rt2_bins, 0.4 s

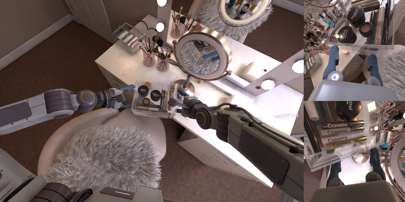R 418 -70 933, 52 40 -76, 81 5 59, 72. L 403 132 933, 47 -66 -59, -81 -5 -58, 72. Base. Camera 215 10 1412, 36 6 -93, 17 -98 0

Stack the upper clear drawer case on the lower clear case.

0 128 128 128 128 128 128 0 128 128 128 128 128 128 0 131 134 126
